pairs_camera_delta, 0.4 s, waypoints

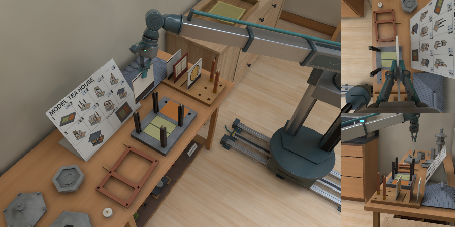R -118 -168 1194, -24 85 47, -83 -43 35, 4. Base. Camera 1182, 0 -63 -78

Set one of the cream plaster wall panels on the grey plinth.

position x=+0 y=+93 z=+105 rotation rx=-0.2 ry=-0.1 rz=+0.0 grip=-3
